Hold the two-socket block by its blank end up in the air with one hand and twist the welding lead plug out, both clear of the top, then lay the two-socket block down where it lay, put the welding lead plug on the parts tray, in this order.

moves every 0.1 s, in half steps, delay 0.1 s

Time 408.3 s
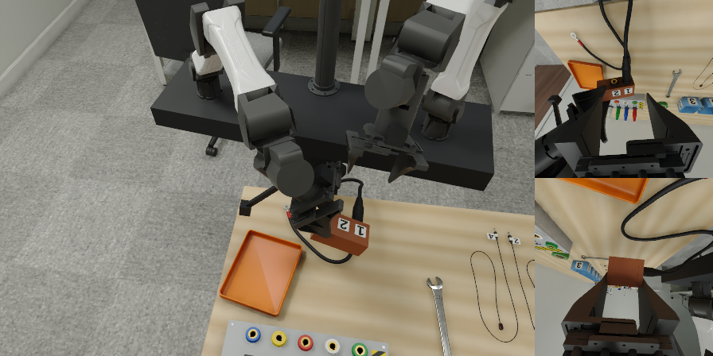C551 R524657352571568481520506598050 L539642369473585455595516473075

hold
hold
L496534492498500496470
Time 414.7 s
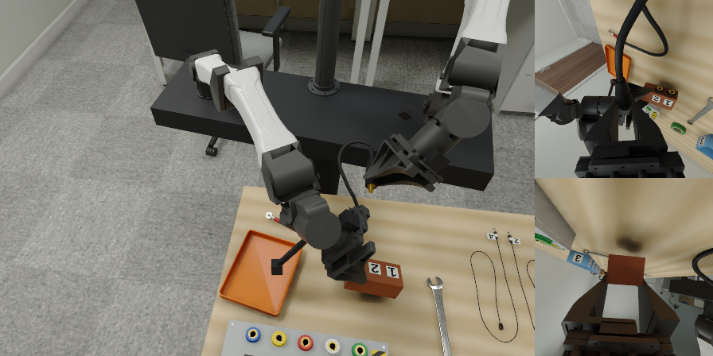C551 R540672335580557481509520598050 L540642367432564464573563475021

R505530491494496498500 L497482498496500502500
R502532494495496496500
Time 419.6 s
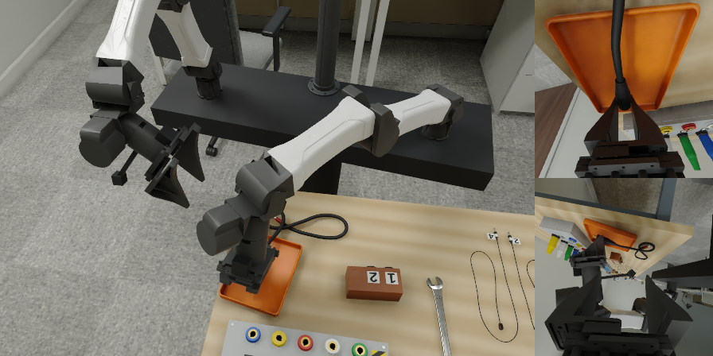C551 R459654369575559469525518595075 L483683337481591463591502458021

hold
L497504500498500499500
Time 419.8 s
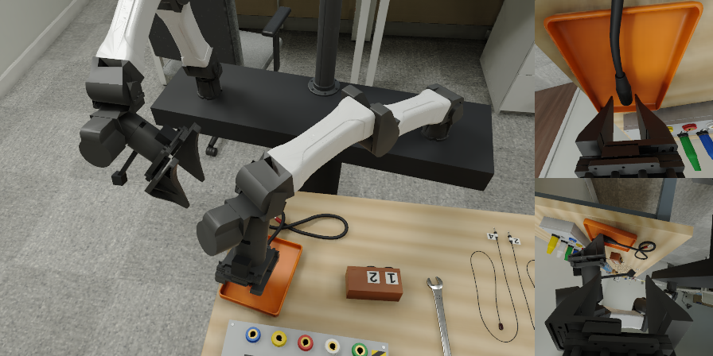C551 R459654369575559469525518595075 L483684337481591462591502458039

hold
L498490499
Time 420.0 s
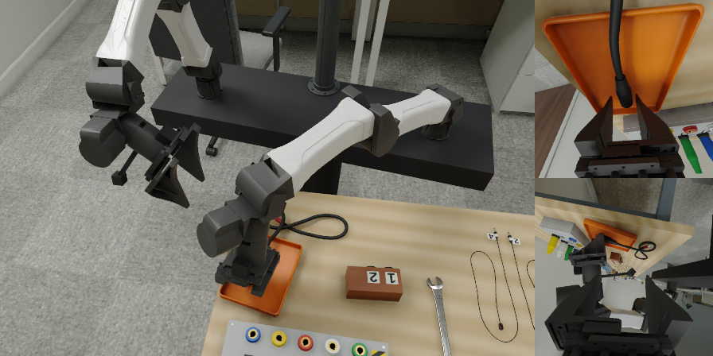C551 R459654369575559469525518595075 L483684338481591463591502458039

L510464507
L521430516500500497500
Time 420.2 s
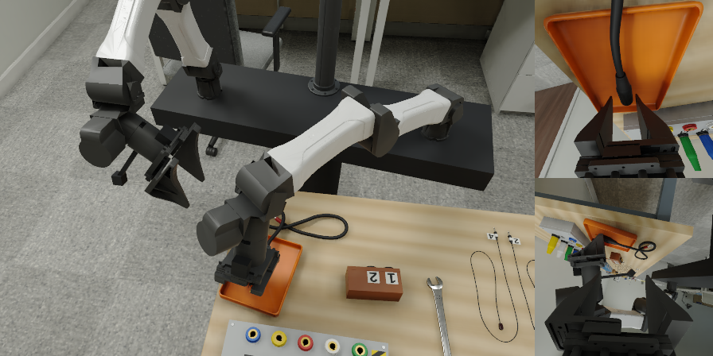C551 R459654369575559469525518595075 L483683338482591463591501458039

L530404526500500497500
L535398530498500499536
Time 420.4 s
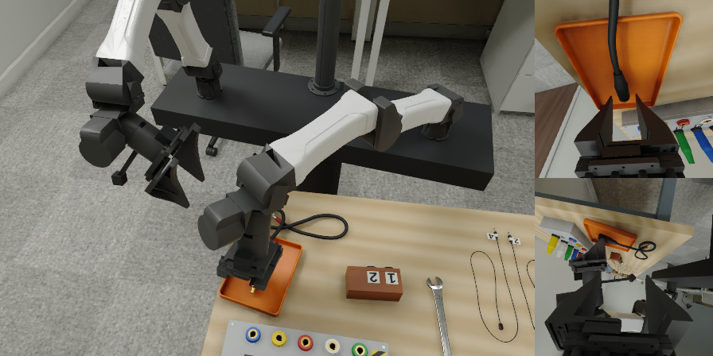C551 R459654369575559469525518595075 L486676340483592464591500458039

L542400535
L543394536
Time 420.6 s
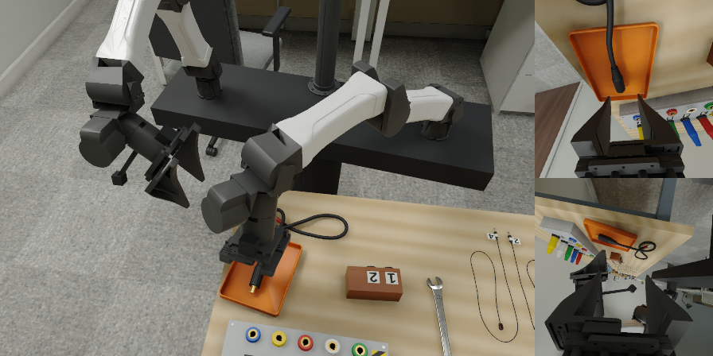C551 R459654369575559469525518595075 L490668343484592465591500458068

L545394537
L545402537
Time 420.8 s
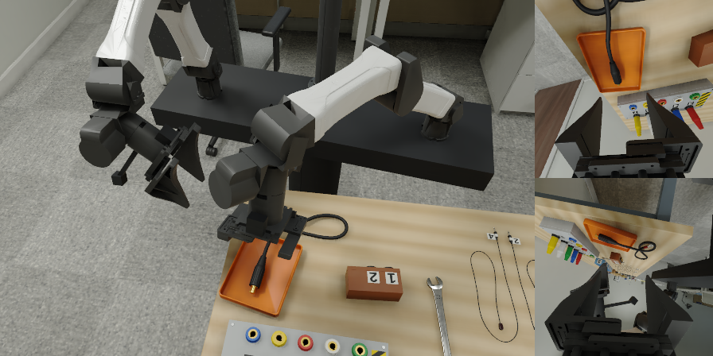C551 R459654369575559469525518595075 L494658347483592464591500458075

L533438526
L519474515
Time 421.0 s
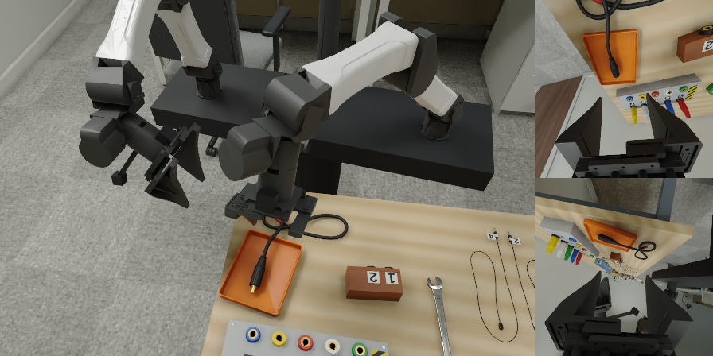C551 R459654369575559469525518595075 L498651349482591463591501458075

hold
hold
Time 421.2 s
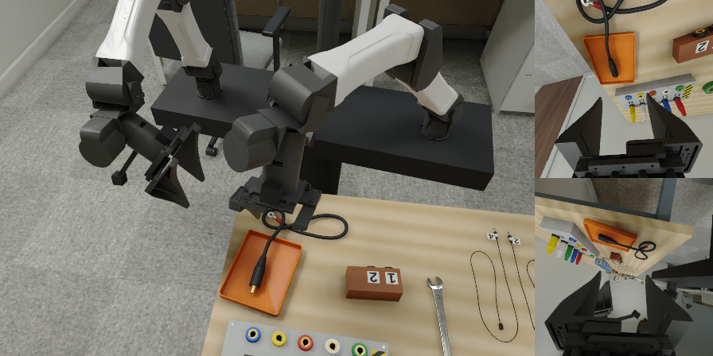C551 R459654369575559469525518595075 L497650349481591463591502458075

hold
hold
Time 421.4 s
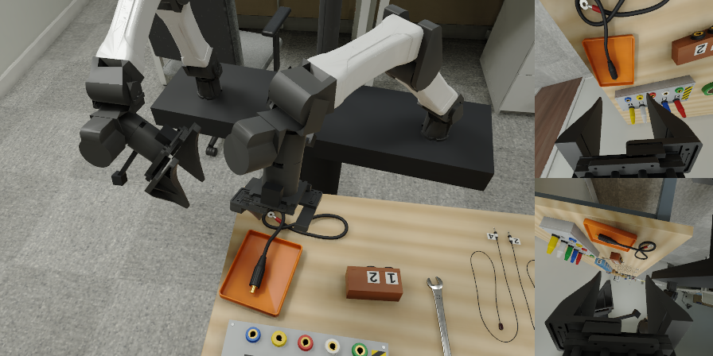C551 R459654369575559469525518595075 L498650349481591463591502458075

hold
hold
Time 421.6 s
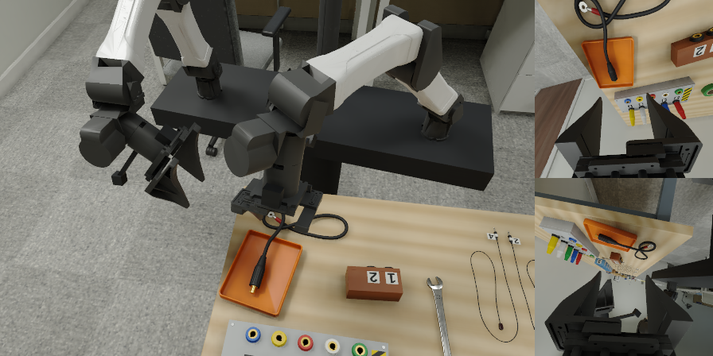C551 R459654369575559469525518595075 L498650349482591463591501458075

hold
hold
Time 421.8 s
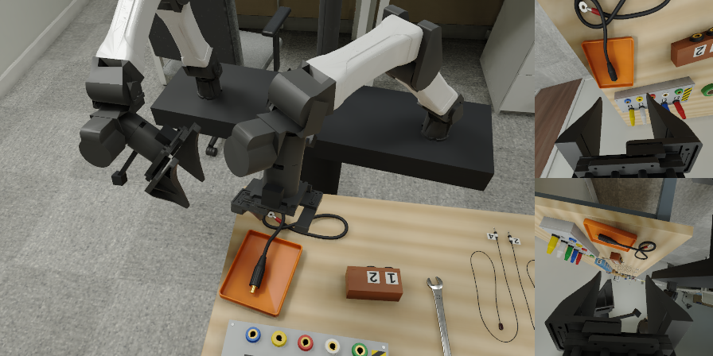C551 R459654369575559469525518595075 L498650349482591463591501458075

hold
hold
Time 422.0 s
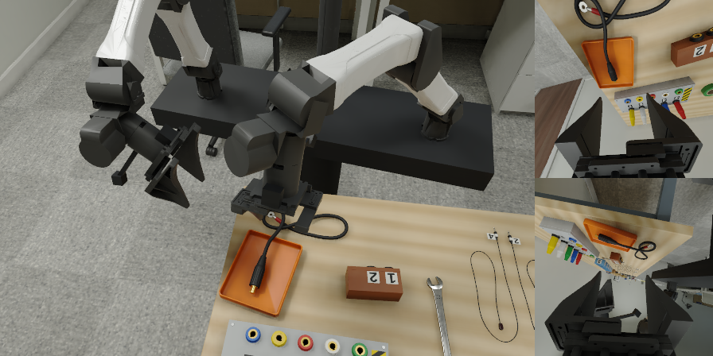C551 R459654369575559469525518595075 L498650349482591463591501458075

hold
hold
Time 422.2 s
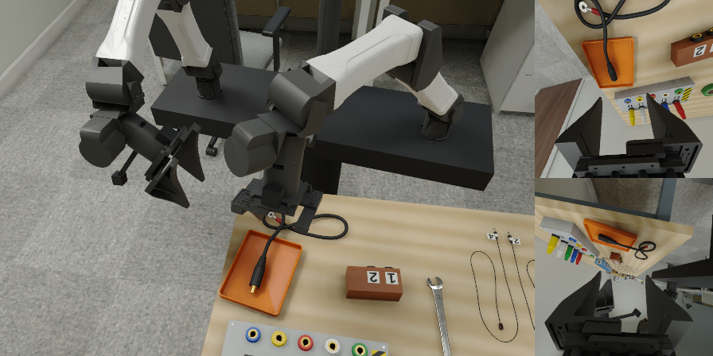C551 R459654369575559469525518595075 L498650349482591463591501458075

done
